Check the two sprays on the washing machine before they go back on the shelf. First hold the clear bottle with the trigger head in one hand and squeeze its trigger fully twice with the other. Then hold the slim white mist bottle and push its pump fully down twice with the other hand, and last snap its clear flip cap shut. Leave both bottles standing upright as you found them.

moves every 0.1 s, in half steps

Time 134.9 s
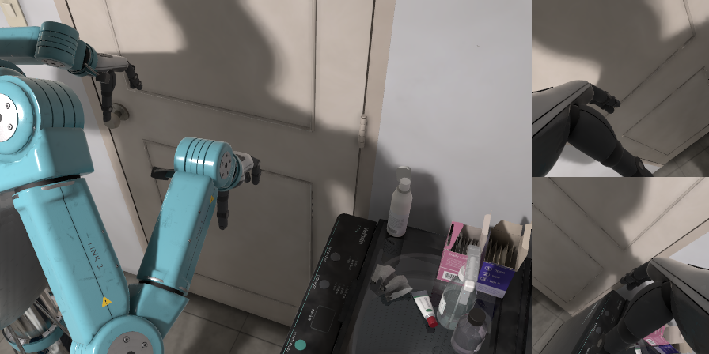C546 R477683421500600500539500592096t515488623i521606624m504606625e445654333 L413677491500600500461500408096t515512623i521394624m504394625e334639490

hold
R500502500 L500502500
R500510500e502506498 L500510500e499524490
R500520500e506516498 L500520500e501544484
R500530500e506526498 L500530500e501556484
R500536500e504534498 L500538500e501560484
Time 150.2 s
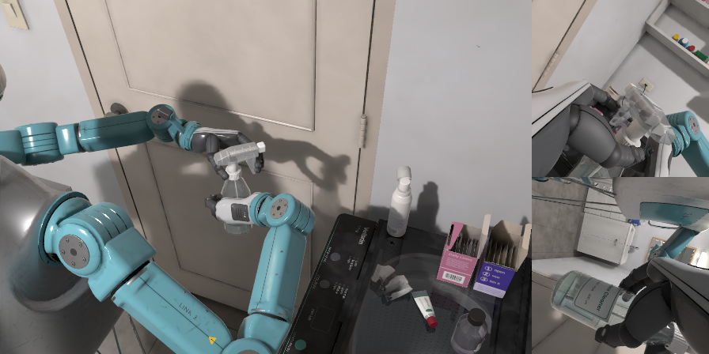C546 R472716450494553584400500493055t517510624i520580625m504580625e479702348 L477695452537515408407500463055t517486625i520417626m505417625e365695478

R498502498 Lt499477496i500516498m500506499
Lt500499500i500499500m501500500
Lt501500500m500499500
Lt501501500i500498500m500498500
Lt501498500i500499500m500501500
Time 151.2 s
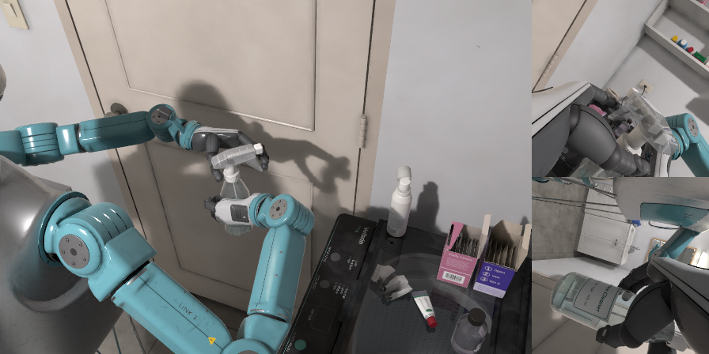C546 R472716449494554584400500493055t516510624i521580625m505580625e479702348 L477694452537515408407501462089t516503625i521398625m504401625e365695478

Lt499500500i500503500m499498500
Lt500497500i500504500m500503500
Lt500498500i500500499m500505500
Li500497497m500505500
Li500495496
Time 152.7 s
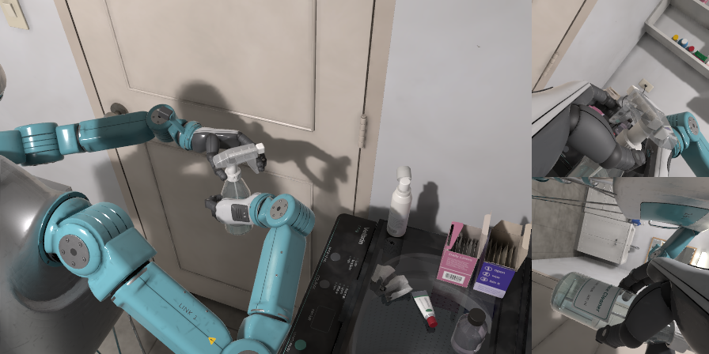C546 R473716450494553584400500493055t516510624i521580625m504580625e479702348 L477695452537515408407501462059t517487625i520414626m504412625e365695478

Lt501458487i501532494m500513498
Lt501458486i501533493m500512498
hold
Lt500458486
hold
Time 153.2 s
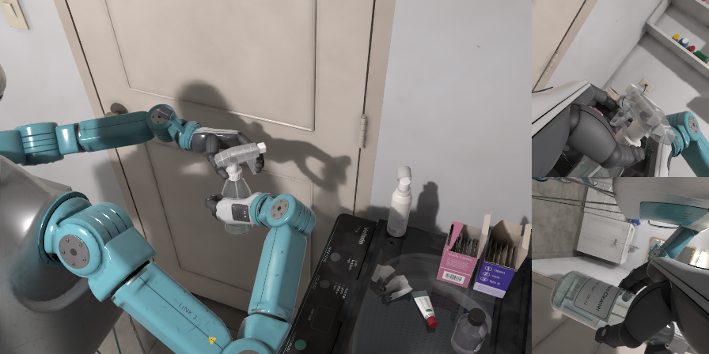C546 R473716450494553584400500493055t517510624i521579625m504580625e479702348 L477695452537515408407500462055t518486625i520416625m504416625e365695478

Lt499477495i501517498m500505499
Lt501500500i500499500m500499500
Lt500501500
Li500498500m500498500
Rt501545487 Lt501497500i500499500m500501500
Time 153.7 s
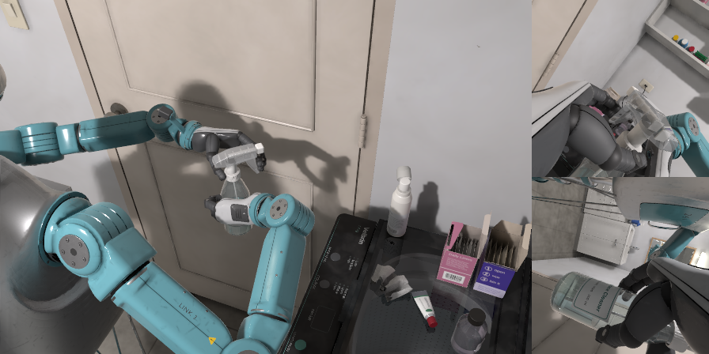C546 R472716449494553584400500492055t516510624i521580625m504580625e479702348 L477695452537515408407501462067t516493625i520412625m504411625e365695478

Lt501497500i500499500m500501500
Lt501505500i501493500m500496500
Lt500511500i501487500m500490500
Lt500517499i502482498m499485500
Lt499512499i501490499m499487499
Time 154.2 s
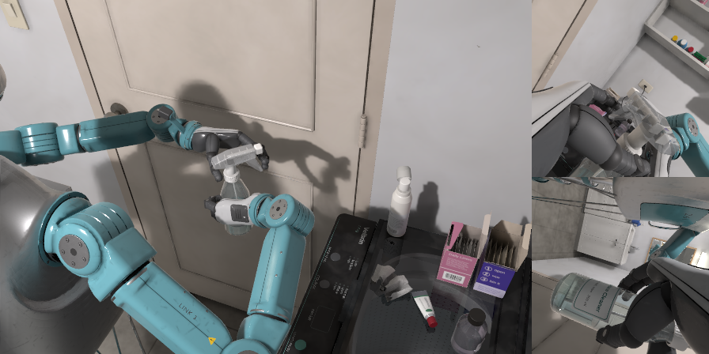C546 R472716449494553584400500493055t515510624i521580625m504580625e479702348 L477694452537515408407501462091t516504625i521398625m504399625e365695478

Lt499504500i500499500m499495500
Lt499498501i500505502m500503500
Li500505501m500507500
Lm500506500
Lt500499500
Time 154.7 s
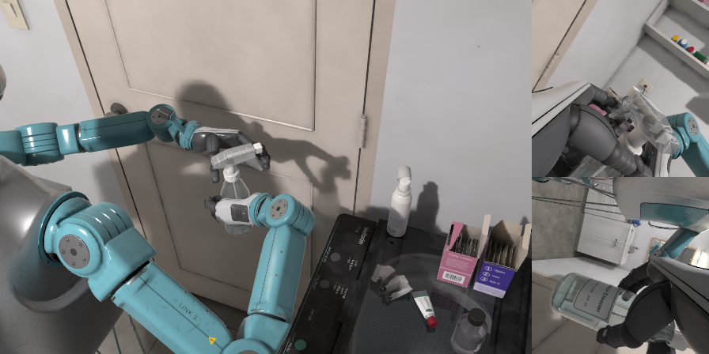C546 R472716449494553584400500492055t515510624i521580625m504580625e479702348 L477694452537515408407501462094t515507624i521400626m504398625e365695478

hold
R505498492 L495500510502500500500
R516496477500502500500 L486500531e487490519
R537488467500510500500 L481500540508500499500e480480532
R568476467500524500500 L481502536520498500500e477472538
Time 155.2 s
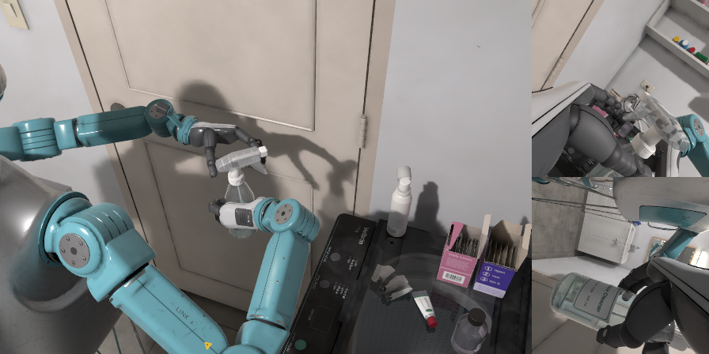C546 R476715445496553584400500495055t515510624i521580625m504580625e477703345 L475695457538517409407502462093t515507624i521399625m504399625e363693482

R586472469500532500500 L484502525528496500500e477466538
R592476469500536500500 L488504521532496499500e481464534
R590482471500538500500 L489504519532498499500
R584488471500540500500 L491502517532498499500
R578492474500540500500 L493502515530498500500
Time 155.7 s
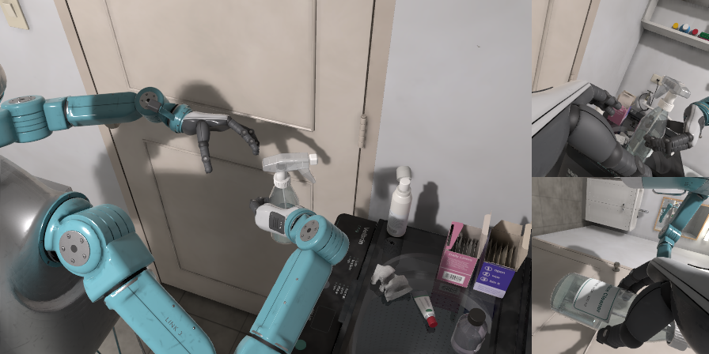C546 R500710437523553581404500527055t515510624i521580625m504580625e473703341 L472696463540541418409513462093t515507624i521399625m504399625e358684490

R574498474500538500500 L495502512530498498500
R572500476500538500500e489498489 L497502510530500498500
R571502478500538500500e489498489 L497502510528500498500
R567506479500538500500e489500491 L499502510526500498500
R565508479500540500500e489504493 L499502510526502496500
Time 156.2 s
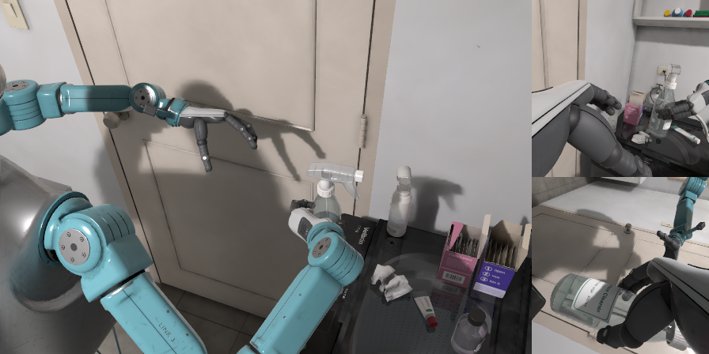C546 R520711430549554569419499558055t515510624i521580625m504580625e470704339 L471698467542560432409525466093t515507624i521399625m504399625e356677493

R563508481500540500500e491502493 L499502508526502496500
R563510481500538500500 L499502508524502496500
R561514481500538500500t504545487 L498504506522500496500
R559516483500538500500 L500502506522500496500
R557516483500538498500 L500502506520502496500
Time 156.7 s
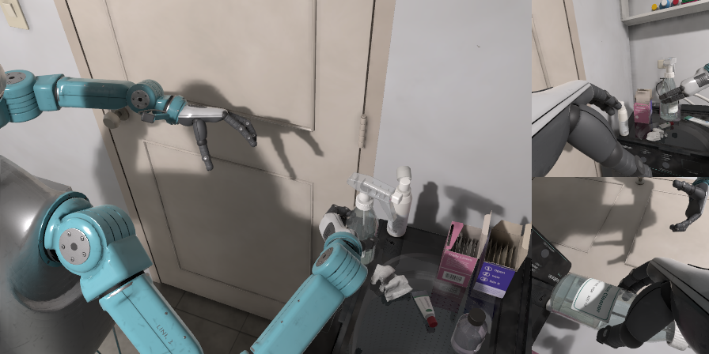C546 R537714425569554548444499583055t515510624i521580625m505580625e468704338 L471699470544571445410535473093t515507624i521399625m504399625e356673494

R557516483500538498500 L502502506520502496500
R555520484500538500500 L500504506518502497500
R555520486500538500500 L500502504518502495500e500482502
R553522488500538500500 L500502506518500495500
R553522488500540500500 L502504506516500497500
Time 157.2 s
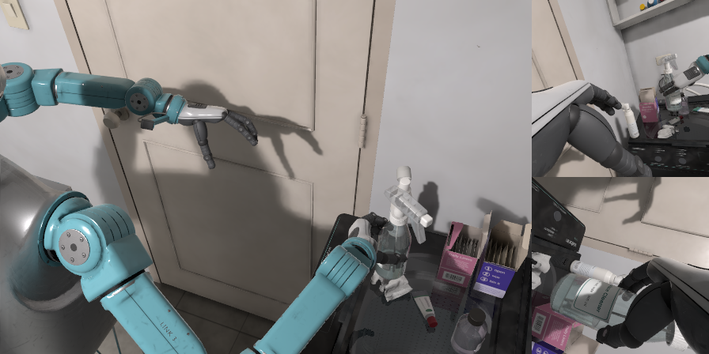C546 R553720419581554521475499597055t515510624i521580625m505580625e470705340 L471700472546578457411542481093t515507624i521399625m504399625e356668495

R551524488500540500500 L502504506514502497500e502502500
R551526488500538500500 L502504504514502497500e500508500
R549528488500538500500 L500504504514502497500
R549530488500538500500 L502500504512500495500e500504500
R549532488498538500500 L502502504512500495500
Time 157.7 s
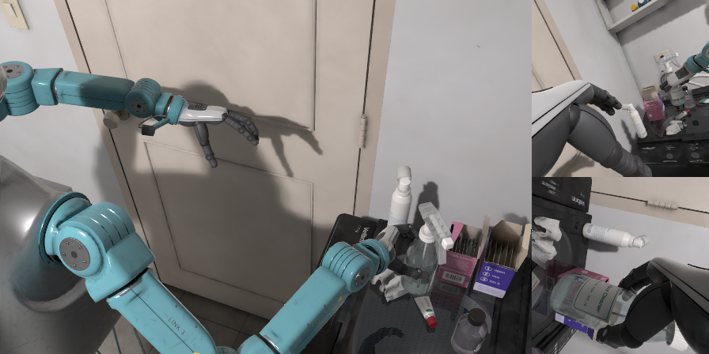C546 R567727415583555492510499599055t515510624i521580625m505580625e471713350 L472701473549581467413547488093t515507624i521399625m504399625e356669495

R549532488498538500500 L502504504510502497500e500508498
R547536490500540500500 L502504504510502497500e500510498
R544538493500540500500 L502502504510500497500e500512498
R542538493500538500500 L502502504510500497500
R538536493498534500500 L502502502508500497500
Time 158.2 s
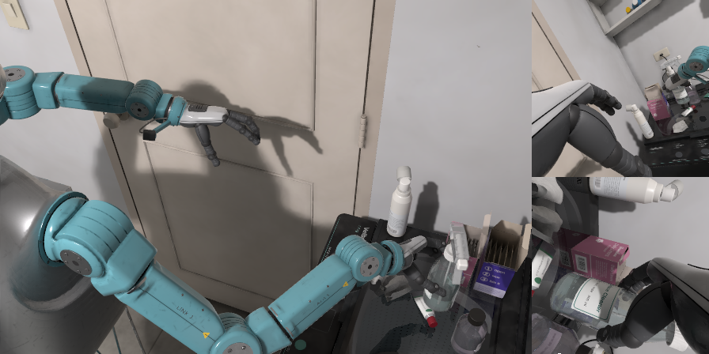C546 R579737410575555464544499590055t515510624i521580625m505580625e473720370 L473702474551582474414551493093t515507624i521399625m504399625e356671494

R532536495498530500500 L502502502506500498500
R526534496500526500500 L502500502504502498500
R518534499500518500500 L500502502504502498500
R514534497 L500502502
R510534497 L500502502504500500500
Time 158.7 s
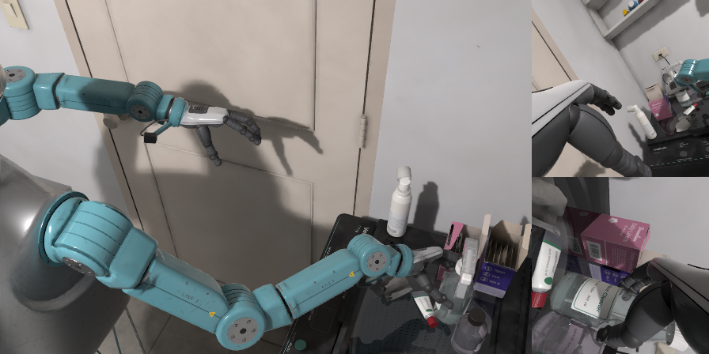C546 R585747409567555450560500580055t515510624i521580625m505580625e474720383 L473702475552582477415552495093t515507624i521399625m504399625e357671494

R508528499
R504518502
R500508500
R498502500
R498502500500502500500
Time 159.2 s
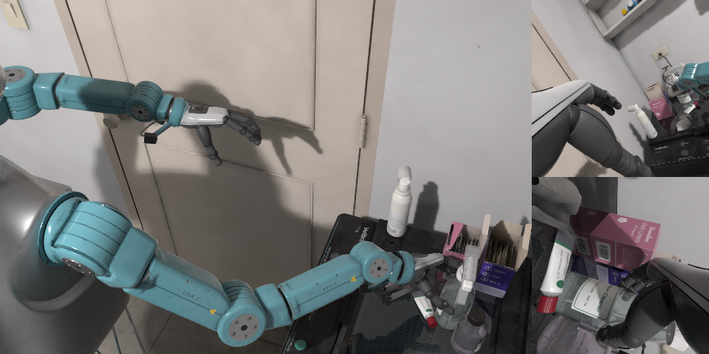C546 R586751408567555450560499580055t515510624i521580625m504580625e475720384 L473702475552583478415552496093t515507624i521399625m504399625e357671494

Rt505545487
hold
hold
Lt517492502i501493498m500497500
Lt546463495i502478490m500487498
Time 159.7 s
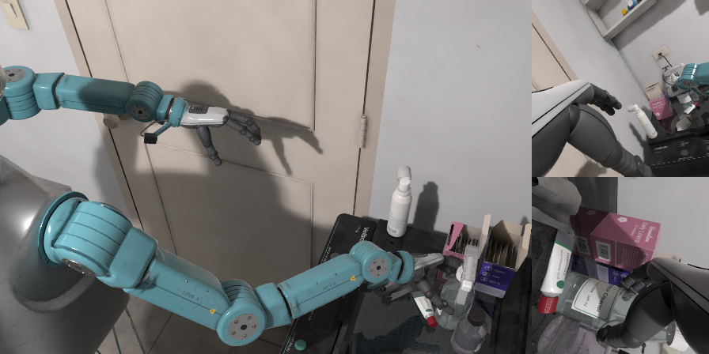C546 R586751408567555449561499579055t515510624i521580625m504580625e475720385 L473702475552583478415552496093t518506625i521398625m504399625e357671494

Lt558434478i504467481m500467492
Lt539415459i504469479m501456481
Lt500421454m501466483
Lt480448468i502492492
Lt485478487i501496495m500493493
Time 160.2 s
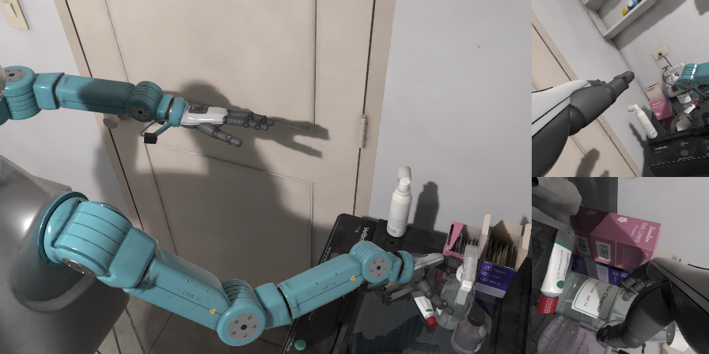C546 R586751408567555449561499579055t515510624i521580625m504580625e475720385 L473702475552583478415552496034t567405580i526361602m505352607e357671494

Lt492497500i497508507m499503502
Lt496513509i491537523m499539519
Lt488527512i491570527m500588507
Lt477540507i495578516m502596472
Lt469543496i500561501m503566451
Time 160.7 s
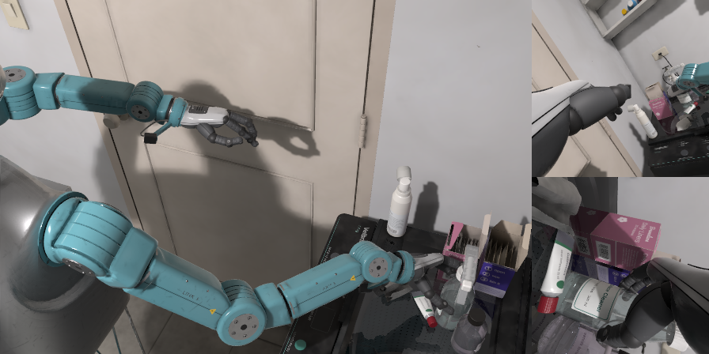C546 R586751408567555449561499579055t515510624i521580625m504580625e475720385 L473702475552583478415552496000t547423589i517421629m504433615e357671494

Lt475533492i501531496
Lt486518494i500511497
Lt493506498m500501495
R500502500t504535493i499479496m500488497 Lt498501498
Rt501512499i500493499m500496499 Lt499501498
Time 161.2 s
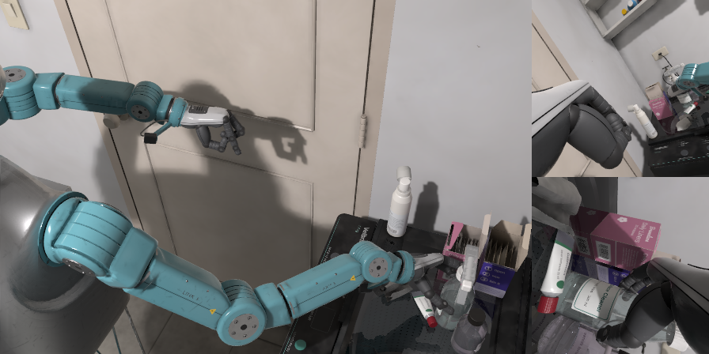C546 R586751408567555449561499579055t515510624i521580625m504580625e475720385 L473702475552583478415552496000t524455583i517452625m506457575e357671494

Rt500499500i500501500m500501500 Lt499501498
Rt500499500i500501500m500501500
Rt500499500i500501500m500502500 Lt499500499
Rt501499500i500502500m500502500
Rt501495499i500505500m500505500 Lt499499499
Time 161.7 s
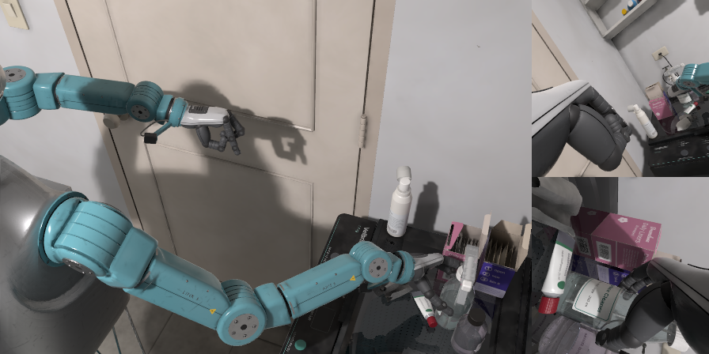C546 R586751408567555449561499579061t514507624i521582625m504583625e475720385 L473702475552583478415552496000t522456581i517453624m506457575e357671494

Rt501491499i500512500m500510500
Rt500489500i500515500m500514500
Rm500512500 Lt499500500
Ri500504500m500505500
hold
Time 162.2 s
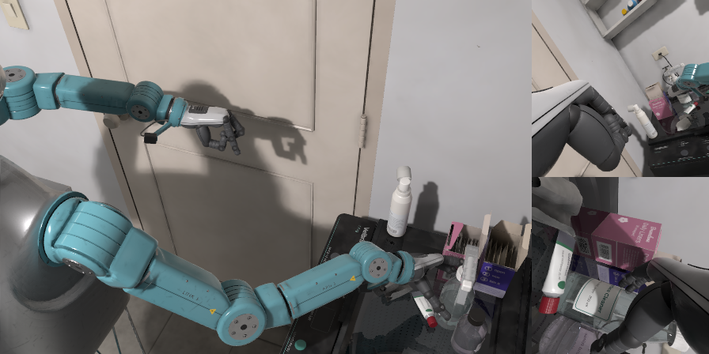C546 R586751408567555449561500579088t515496624i521598625m504598625e475720385 L473702475552583478415552496000t521456580i517453624m506457575e357671494

R498498502
R487490509t500501500
R474480520
R459470533500498500500
R445466544500494498500
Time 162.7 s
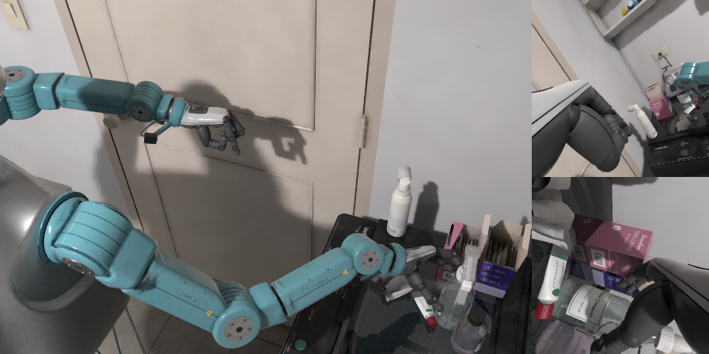C546 R581747412567555450560499580086t515496624i521597626m504597625e471723385 L473702475552583478415552496000t521456580i517453624m506457575e357671494

R434466555498484496500
R429468564498474496500e463524483
R431476570498468496500
R438484575498464494500
R444490583498464494500
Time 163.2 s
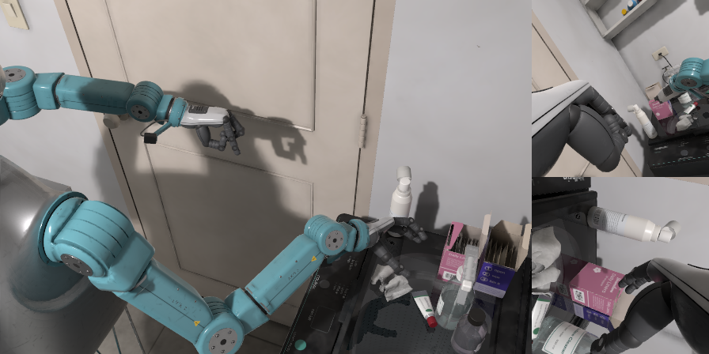C546 R564740430579551466540499591086t515496624i521597626m504597625e463728380 L473702475552583478415552496000t521456580i517453624m506457575e357671494

R449492588498464494500
R453494592498466496500
R457496596498470496500
R462494599500476496500
R466492597500480498500
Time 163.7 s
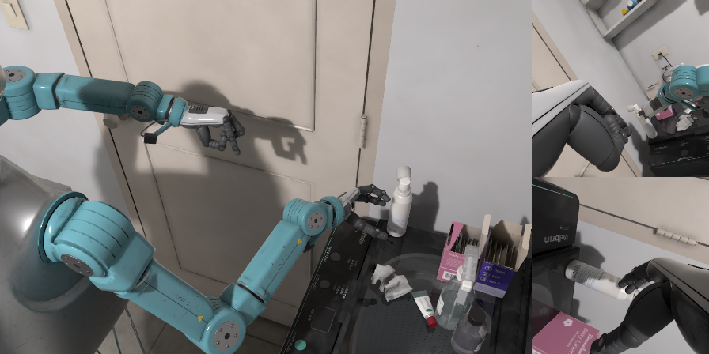C546 R552738455588547488514500599086t515496624i521597626m504597625e464728383 L473702475552583478415552496000t521456580i517453624m506457575e357671494

R473492584500484498500
R481494566500490498500
R489498537500494500500
hold
R500500500
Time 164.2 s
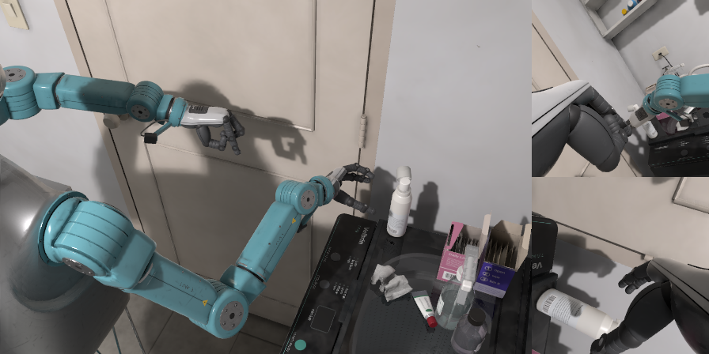C546 R548737470589546495505500600086t515496624i521597626m504597625e465727391 L473702475552583478415552496000t521456580i517453624m506457575e357671494

hold
R500500500
R508506499t500506500i500496500m500495500
R524518500
R544528500500498500500i500496500m500495500
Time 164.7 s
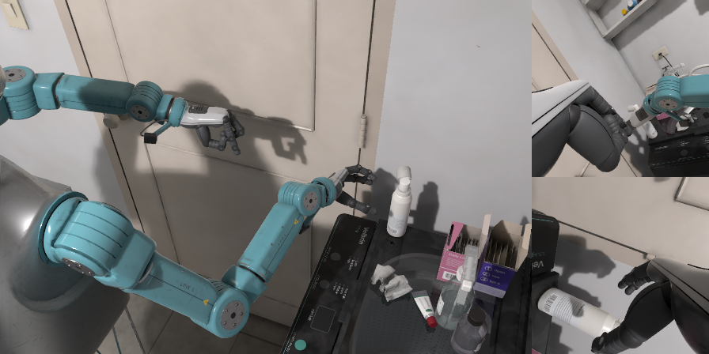C546 R550738470589546495505500600078t515501624i521594626m504594625e466726391 L473702475552583478415552496000t521456580i517453624m506457575e357671494

R558534501500496500500t500505500i500496500m500495500
R560536501500496500500t500503500i500496500
R554530500500496500500i500496500m500497500
R544524499t500507500i500497500m500498500
R534518497t500501500i500499500m500499500
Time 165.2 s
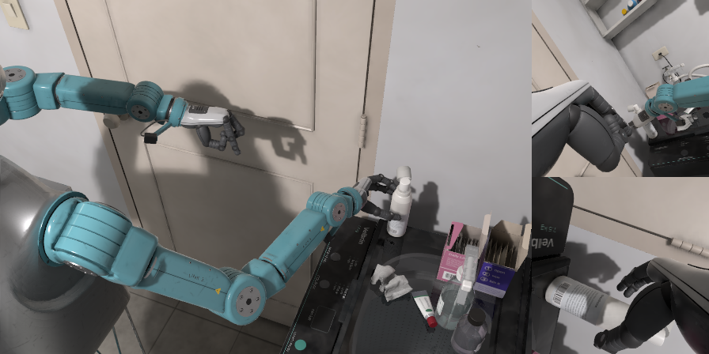C546 R564746470589546498502500600068t515506624i521589626m504589625e474720394 L473702475552583478415552496000t521456580i517453624m506457575e357671494

R524512498
hold
hold
Rt500499500
hold
Rt500503500i500498500m500497500
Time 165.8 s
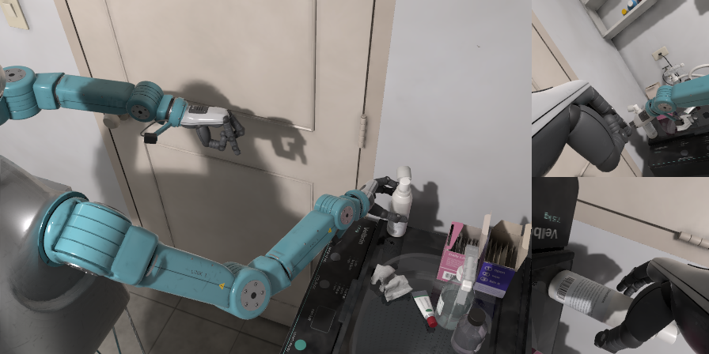C546 R567748470589546498502500600068t515506624i521588626m504588625e476718395 L473702475552583478415552496000t521456580i517453624m506457575e357671494

Rt500509500i500492500m500492500
Rt500512500i500489500m500488500
Rt500512500i500489500m500488500
Rt500510500i500488500m500488500
Rt500509500i500488500m500488500
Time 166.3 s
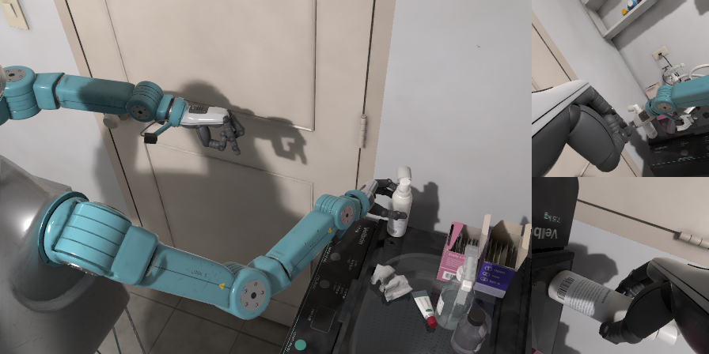C546 R567748470589546498502500600042t515518625i521575626m504574626e476718395 L473702475552583478415552496000t521456580i517453624m506457575e357671494

Rt500504499i500496499m500498499
Rt502522495i500488497m500495497
Rt503538487i499479493m500491495
Rt504541485i499475492m501487495
R500500500t505542484i499472491m501484495
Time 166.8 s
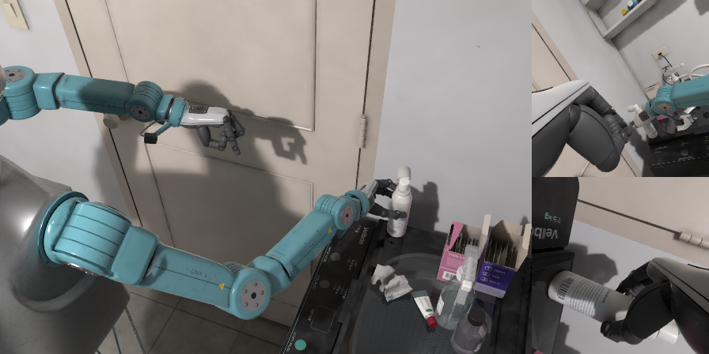C546 R567748470589546498502500600039t515520624i521574625m504574625e476718395 L473702475552583478415552496000t521456580i517453624m506457575e357671494

hold
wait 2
R494476500500498500500
R484452501500496500500e501504484 L498500502502498498500e494512502
R462434503502490500500 L496498504506496498500
R434434505500482500500 L494496504508496495500
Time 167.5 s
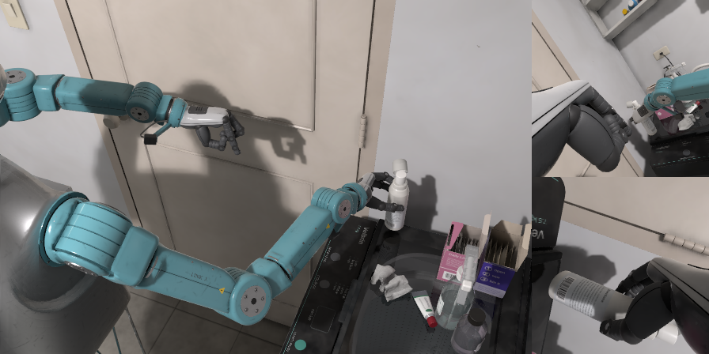C546 R563740470589546501499500600039t516520624i521574625m504573625e476719391 L473702476553582480416553496000t521456580i517453624m506457575e356672494

R410448505500476500500 L498496504510496495500
R396466506500474500500 L504496506512496497500
R392482509500474500500 L508494505512496499500
R391492511500476500500 L512492505512494499500
R391500511500478500500 L516494505510494499500
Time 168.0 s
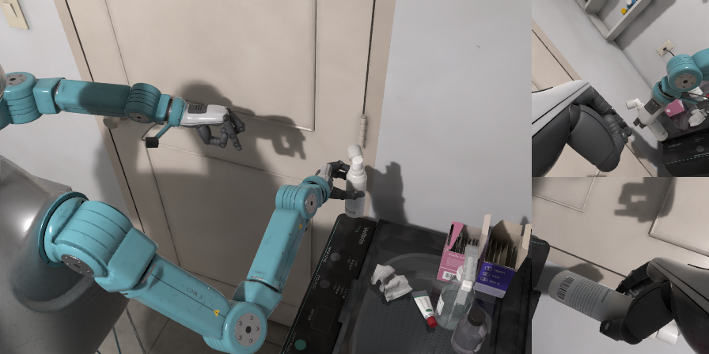C546 R537732473586546520477500597039t516520624i521574625m504573625e473721377 L475701478556583490417556498000t521456580i517453624m506457575e356674494

R391504511500480500500e466522473 L518496503510496501500
R389508511500482500500e460526481 L518498505508496503500
R389510513500484500500e457526485 L518500505506498506500
R391512513500484500500e455526490 L518506505507498507500
R391514515500486500500 L520510502507500509500
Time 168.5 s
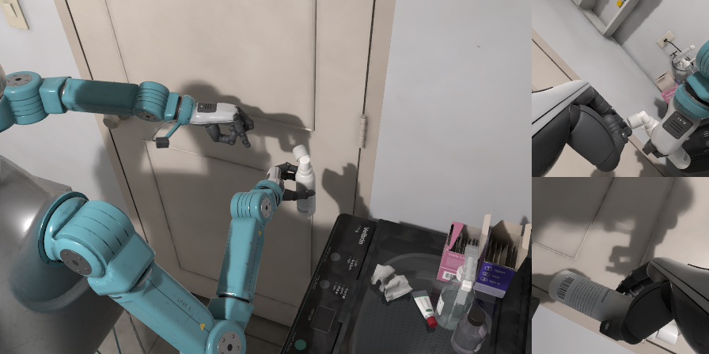C546 R508734477582546534462500592039t516520624i521574625m504573625e463727372 L479701479553585498415553500000t521456580i517453624m506457575e362671490

R391518515500488500500 L518516503503500510500
R395518514500488502500 L514518503503500510500
R409516511500490502500 L508522501503500508500
R429512510500494500500t503541484 L504522500500500506500
R458508505 L502514500
